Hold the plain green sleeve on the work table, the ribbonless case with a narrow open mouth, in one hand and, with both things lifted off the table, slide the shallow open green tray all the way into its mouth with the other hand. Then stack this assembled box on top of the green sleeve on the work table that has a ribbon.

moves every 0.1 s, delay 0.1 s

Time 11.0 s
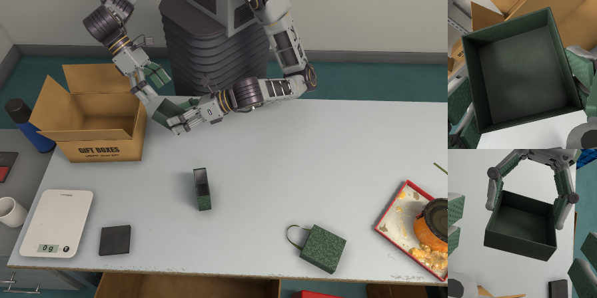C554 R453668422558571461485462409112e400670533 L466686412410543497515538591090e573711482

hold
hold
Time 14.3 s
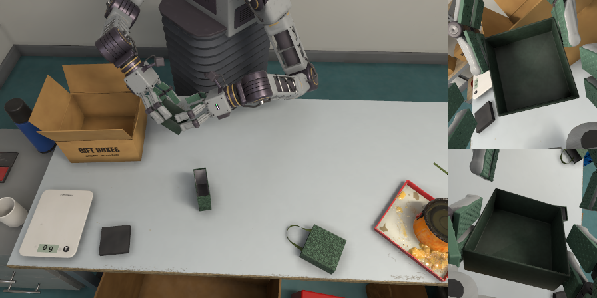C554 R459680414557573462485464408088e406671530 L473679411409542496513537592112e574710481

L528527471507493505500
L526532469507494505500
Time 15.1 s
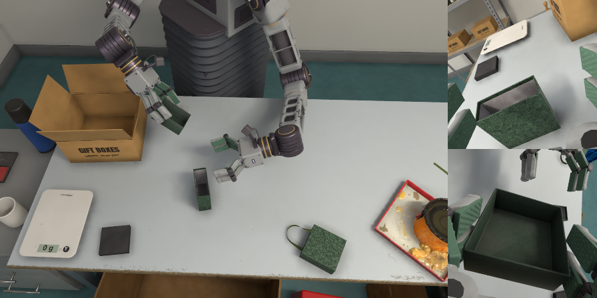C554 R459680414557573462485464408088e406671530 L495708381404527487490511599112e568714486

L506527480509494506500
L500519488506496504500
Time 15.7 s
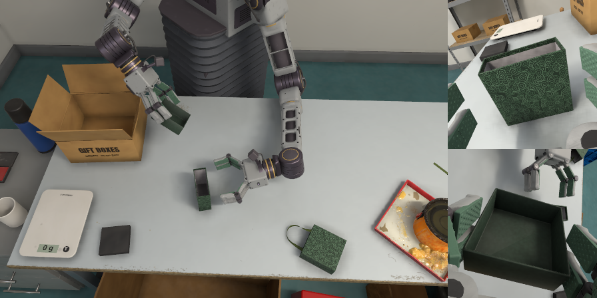C554 R458680415557573462485464408088e406671530 L496718375404520483483500599112e563716484

hold
L495501501
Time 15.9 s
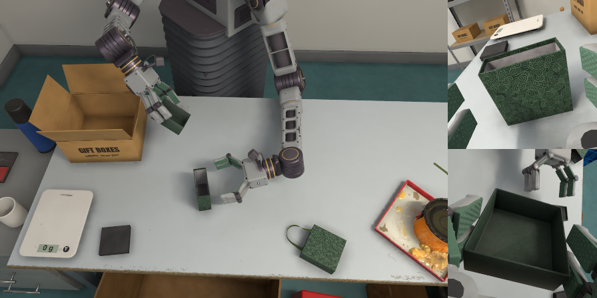C554 R459680415557573462485464408088e406671530 L496718375404520483483500599112e563716484

L490504501
L484506500500500499500
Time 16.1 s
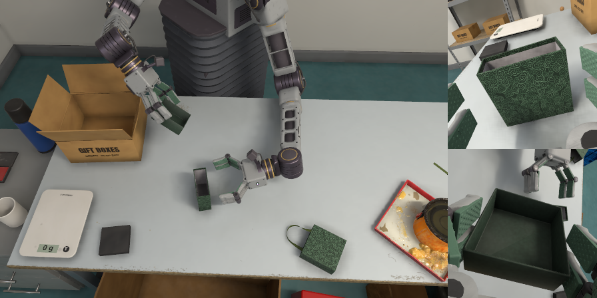C554 R459680414557573462485464408088e406671530 L494719375404520483483500599112e562716484

L480508499
L479507499
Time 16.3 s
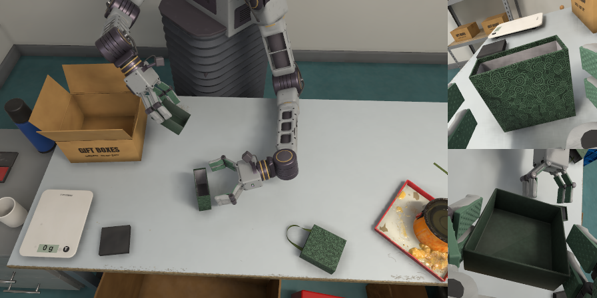C554 R459680414557573462485464408088e406671530 L491721374404521483483500599112e562716484

L481504499
L485502499
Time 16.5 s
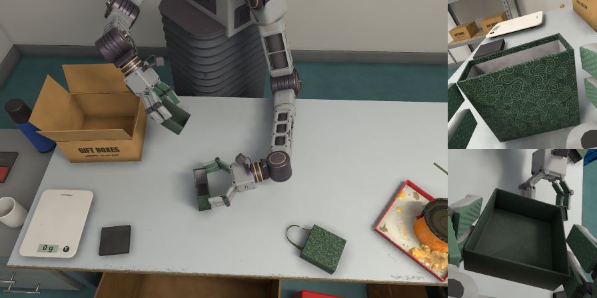C554 R458680414557573462485464408088e406671530 L486723374404521483483500599112e559717482

L489501500
L494499500
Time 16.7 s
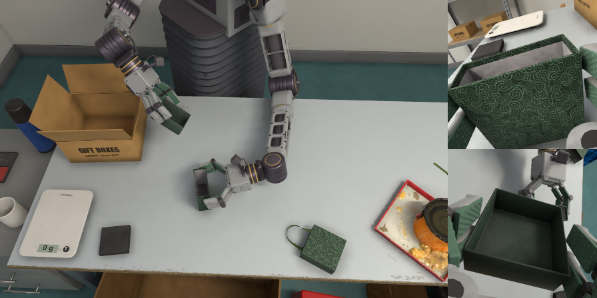C554 R459680414557573462485464408088e406671530 L483724373404521483483500599112e557717482

hold
hold
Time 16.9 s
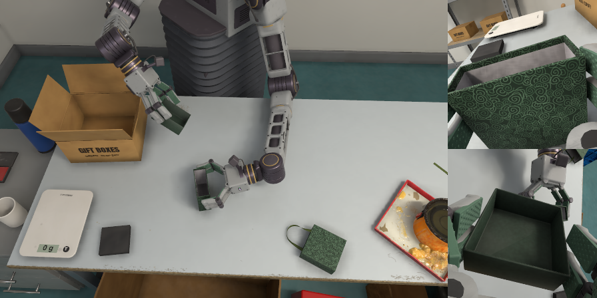C554 R459680414557573462485464408088e406671530 L482724373404521483483500599112e557717482

L501498502500500500480
hold
L500498501
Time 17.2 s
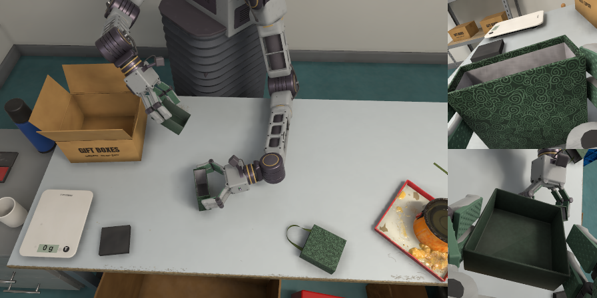C554 R459680414557573462485464408088e406671530 L483724373404521483483500599109e557717482

hold
hold
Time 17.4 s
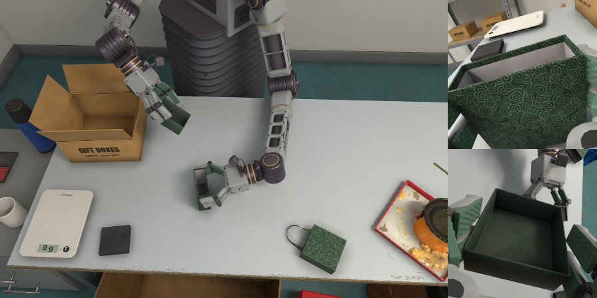C554 R459680414557573462485464408088e406671530 L483724373404521483483500599098e557717482

hold
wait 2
R501498502500501500500 L500491501
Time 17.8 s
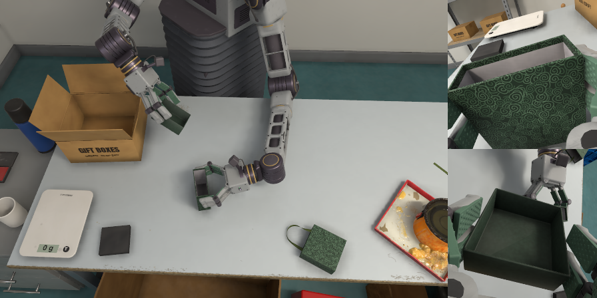C554 R458680414557573462485464408088e406671530 L483724373404521483483500599098e557717482

R501497502500502500500 L500483501499501499500
R501496503500503500500 L500475502498502496500
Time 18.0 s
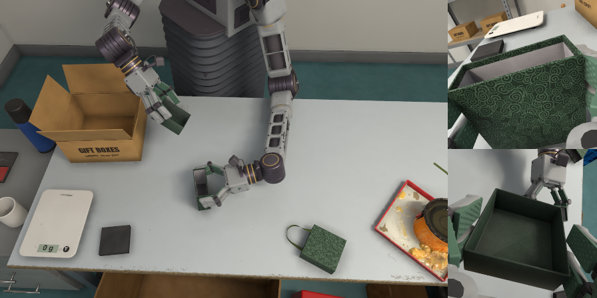C554 R459680414557573462485464408088e406671530 L483723373404521483483500599098e557717482

R501494503500503499500 L499472503496503492500
R501491504501504499500 L497473504494505488500
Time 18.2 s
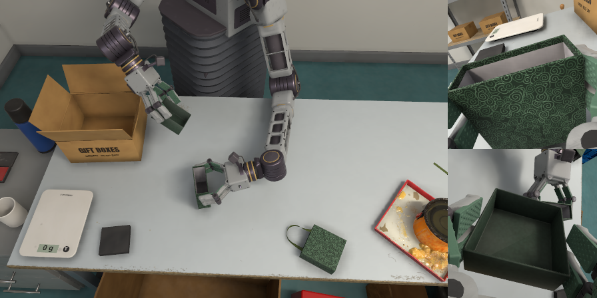C554 R459679415556573461483464408088e406671530 L483718373404524484484501599098e559716480

R502488505501506499500e501501500 L496476505493507486500
R502486507501507499500e500502501 L497477506493507486500
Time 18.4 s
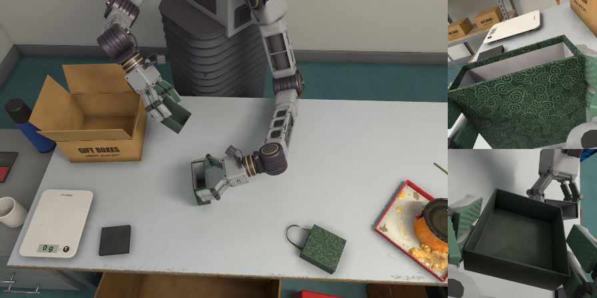C554 R459678415556572460480465409088e405671530 L482712374406532486488507599098e563714477

R502485509501507499500 L498478508493506486500
R502483511501508499500 L498478510492506485500
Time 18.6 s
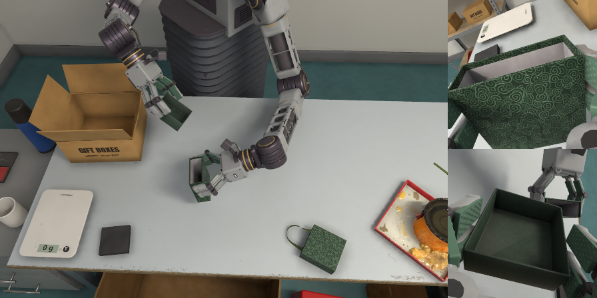C554 R460675416554572457474466410088e405672531 L481708375409541490495513599098e566710472

R502483512501508499500 L498478512492507485500
R502483513501508499500 L500479513493507485500
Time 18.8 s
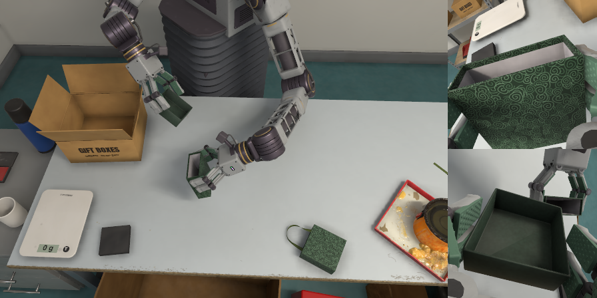C554 R460671419551572454467467412088e403673532 L481702377416553491503521598098e571704467

R501484514501509499500 L501479513493507485500
R501484514500509499500 L501478515493507485500
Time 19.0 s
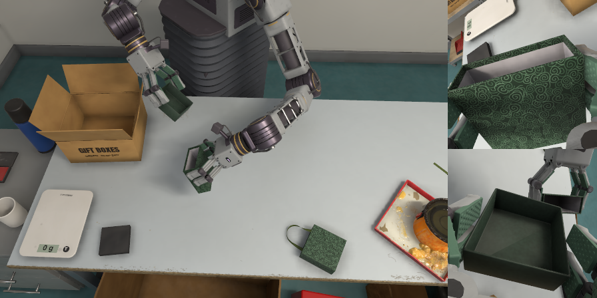C554 R460667421549572451461468414088e401673534 L481698380422562492510525596098e574700463

R501485515500508499500 L502478516492507485500
R500487515500508499500 L503478518493506485500
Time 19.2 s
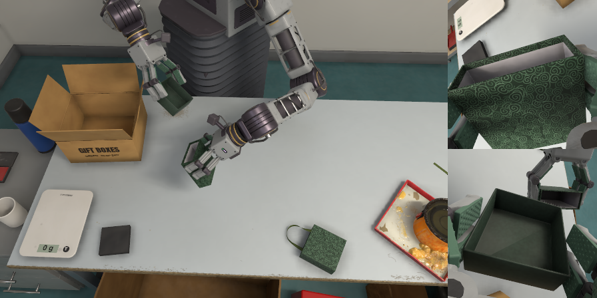C554 R461664424546572448455468417088e399673535 L481694383429570492518529594098e577695459

R499488515500508499500 L504478519493506485500
R499489515500509499500e498504504 L505478519493507485500
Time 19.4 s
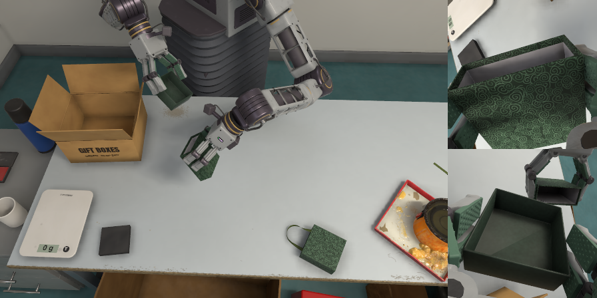C554 R460662427543572445450468420088e398674536 L482689386437577491526531591098e580690456

R500490514500509499500e499504503 L506478520493507485500
R502492512499508499500e499504503 L506478521493507485500
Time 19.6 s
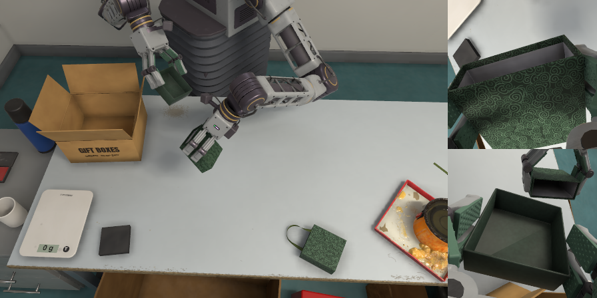C554 R460660429540571443445469422088e398675537 L483686389443582490532533589098e581687454

R503494510499508499500 L506479521493507485500
R506497504499508499500 L507479521493507485500
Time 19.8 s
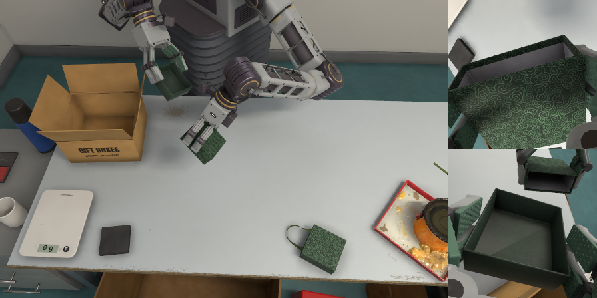C554 R461659432537570439439469427088e397676538 L484681395455588487543534584098e583678449

R509499498499507500500 L507480521493506486500
R511501494499504500500 L506483519494506487500
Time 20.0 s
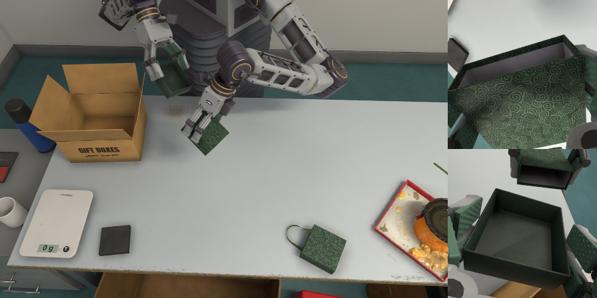C554 R462658433534570437435469430088e398676538 L485677398462591485549533581098e584675447

R512501491499502500500 L504487516495505488500
R510502492 L500491512496504491500
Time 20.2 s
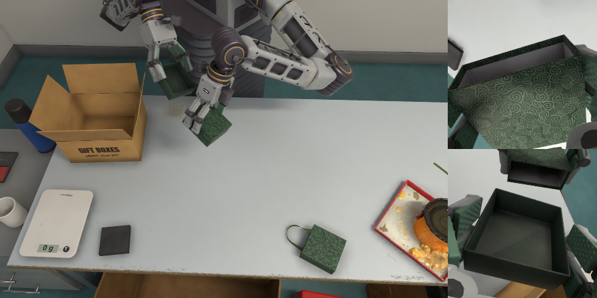C554 R465659431532570436433468433088e400675536 L487673403473594482557531576098e585666443

R508501494 L498494508497503495500
R506500496 L498496505
